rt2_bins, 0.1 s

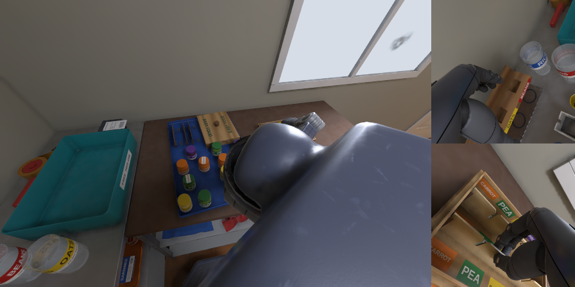R 109 -801 61, -8 -23 -97, 76 -64 10, 0, tips 15 41 123, 23 54 125, 6 54 125, -10 43 56, -22 42 50. L 429 355 346, 0 0 -100, -99 -15 0, 96, tips 15 12 123, 21 -106 124, 4 -106 125, -13 -107 122, -28 -104 102. Base. Head -56 47. Camera 76 -66 663, 38 -56 -73, -83 -56 0

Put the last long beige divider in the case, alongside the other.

0 128 128 129 128 128 128 254 127 126 128 128 130 128 128 130 128 128 128 128 128 128 128 128 128 128 128 128 128 0 128 128 128 128 128 128 128 128 128 128 128 128 128 128 128 128 128 128 128 128
